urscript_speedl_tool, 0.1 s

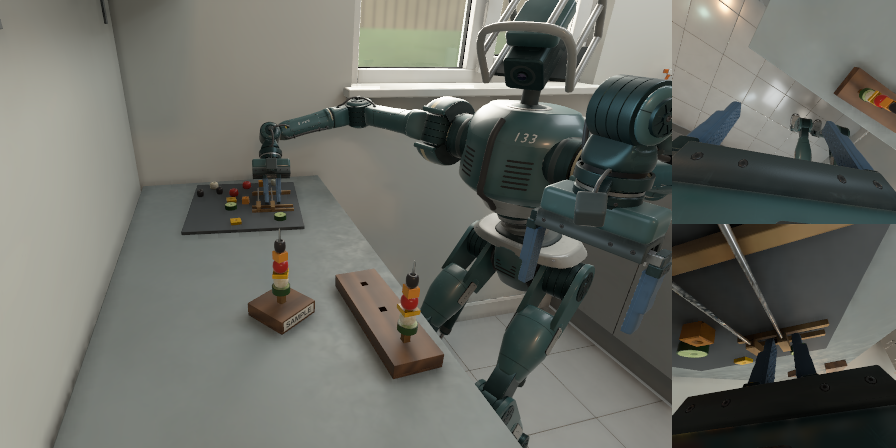R -172 472 1172, 10 77 -63, 99 1 17, 22. L 285 276 417, 0 100 0, -59 0 80, 110. Base. Camera 508, 1 42 91, 100 -3 0

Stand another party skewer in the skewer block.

speedl(in_tool([0.000, 0.000, 0.000, 0.00, 0.00, 0.00]), a=5) # right
rq_move(255) # right
speedl(in_tool([0.000, 0.000, 0.000, 0.00, 0.00, 0.00]), a=5) # left
rq_move(0) # left
set_base([0.000, 0.000, 0.00])
